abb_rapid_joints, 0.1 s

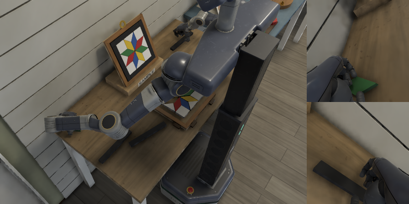R joints 95 55 -105 96 45 -45 14, 446 -388 21, 0 0 -100, 100 -4 0, 28, tips 16 17 107, 16 77 108, 6 44 74, -10 40 66, -22 39 59. L joints 62 67 -89 31 116 -72 -98, 503 480 7, 0 0 -100, -56 83 0, 21, tips 16 -21 106, 17 -70 107, 6 -44 73, -10 -40 64, -21 -39 58. Torso joints 628. Base. Camera -289 823 1243, 37 -47 -80, -78 -62 0
T_ROB_R: MoveAbsJ [95.4,55.3,-104.6,96.1,45.0,-45.5,14.3], vmax, fine, tool0;
T_ROB_R: g_MoveTo 28.1;
T_ROB_R: Set_thumb [15.7,17.2,106.8];
T_ROB_R: Set_index [16.3,76.7,107.9];
T_ROB_R: Set_middle [6.0,43.7,74.2];
T_ROB_R: Set_ring [-10.1,40.1,65.9];
T_ROB_R: Set_little [-21.7,39.1,59.3];
T_ROB_L: MoveAbsJ [62.2,66.6,-88.6,31.2,115.7,-71.9,-98.2], vmax, fine, tool0;
T_ROB_L: g_MoveTo 20.5;
T_ROB_L: Set_thumb [16.3,-21.3,106.0];
T_ROB_L: Set_index [16.9,-70.0,107.3];
T_ROB_L: Set_middle [6.2,-43.7,72.6];
T_ROB_L: Set_ring [-10.1,-40.4,64.3];
T_ROB_L: Set_little [-21.2,-39.5,58.1];
Set_torso [627.9];
Set_base [0.0,0.0,0.0];

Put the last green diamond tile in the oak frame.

T_ROB_R: g_MoveTo 28.3;
T_ROB_R: Set_index [16.3,76.8,107.9];
T_ROB_R: Set_middle [6.0,43.8,73.5];
T_ROB_R: Set_ring [-10.1,40.0,65.9];
T_ROB_R: Set_little [-21.5,39.1,59.3];
T_ROB_L: MoveAbsJ [62.9,67.2,-88.6,32.8,115.3,-72.1,-97.0], vmax, fine, tool0;
T_ROB_L: g_MoveTo 5.3;
T_ROB_L: Set_thumb [16.6,-24.6,105.2];
T_ROB_L: Set_index [17.9,-65.7,106.4];
T_ROB_L: Set_middle [6.2,-43.7,69.6];
T_ROB_L: Set_ring [-10.1,-40.4,61.3];
T_ROB_L: Set_little [-20.5,-39.9,56.2];
